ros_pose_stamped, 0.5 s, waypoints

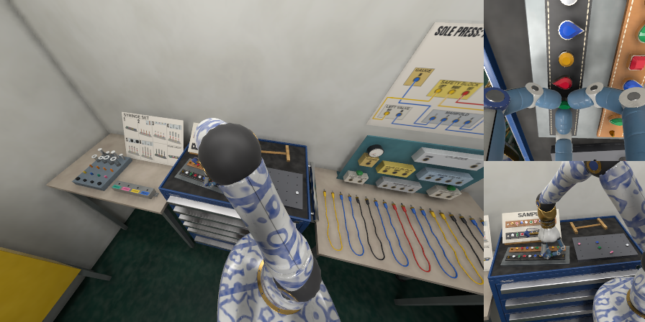R 457 176 988, 0 0 -100, 52 -85 0, 10, tips 0 -12 132, 11 6 132, -12 6 133. Base. Camera 18 138 1604, 66 -11 -74, -17 -99 0
pose: {position: {x: 0.4574, y: 0.1762, z: 0.9881}, orientation: {x: -0.963, y: -0.270, z: -0.001, w: 0.002}}
gripper: {position: 0.0099}
thumb: {thumb_x: 0.0000, thumb_y: -0.0124, thumb_z: 0.1324}
index: {index_x: 0.0110, index_y: 0.0064, index_z: 0.1321}
middle: {middle_x: -0.0122, middle_y: 0.0063, middle_z: 0.1329}
base: {forward: 0.0000, left: 0.0000, turn_left: 0.000}

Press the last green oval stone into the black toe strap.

pose: {position: {x: 0.4575, y: 0.1763, z: 0.9860}, orientation: {x: -0.963, y: -0.270, z: 0.000, w: 0.002}}
gripper: {position: 0.0000}
thumb: {thumb_x: 0.0000, thumb_y: -0.0105, thumb_z: 0.1309}
index: {index_x: 0.0091, index_y: 0.0059, index_z: 0.1306}
middle: {middle_x: -0.0097, middle_y: 0.0048, middle_z: 0.1309}
base: {forward: 0.0001, left: -0.0002, turn_left: 0.000}
